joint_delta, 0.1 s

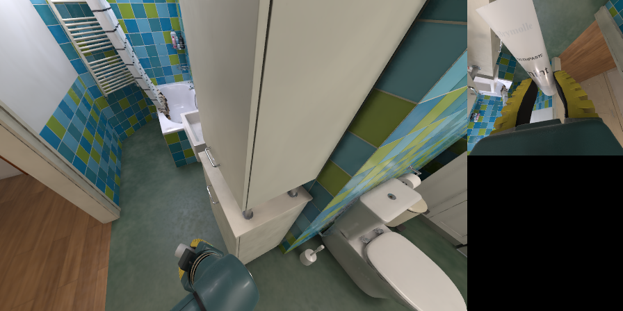R joints -5 -24 66 98 13 -107 148, 414 24 1175, 51 25 -82, -65 74 -18, 30. Torso joints 452. Base. Head -25 45. Camera 274 -34 1652, 64 -30 -71, -42 -91 0

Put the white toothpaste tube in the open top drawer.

R501500500500500500499494 B439500499
